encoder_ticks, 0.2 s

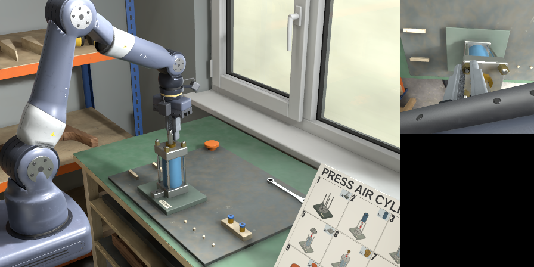R joints -7 30 86 0 64 168, 501 55 197, 0 0 -100, 33 -94 0, 13. Torso joints 471. Base. Camera -233 -1166 826, 52 76 -40, 82 -57 -2
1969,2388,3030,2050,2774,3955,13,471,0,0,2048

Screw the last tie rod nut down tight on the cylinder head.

1968,2390,3029,2050,2775,3955,27,471,0,0,2048
